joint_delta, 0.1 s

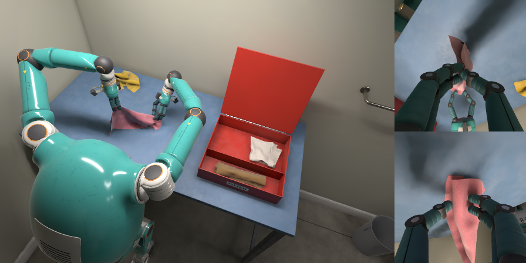R joints 108 31 -77 55 -56 95 4, 511 4 45, -49 27 -83, -69 -70 18, 27, tips 0 -22 145, 12 22 147, -12 21 146. L joints 126 71 -75 122 -63 91 125, 379 131 184, -3 -3 -100, 71 70 -4, 0, tips 0 8 146, 12 -3 146, -12 -3 147. Torso joints 416. Base. Camera -246 -440 1053, 59 16 -79, 35 -94 7

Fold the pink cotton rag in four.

R500500500500500500500499t500500500i500500500m500500500 Lt500484492i500512495m500512494 B500500500
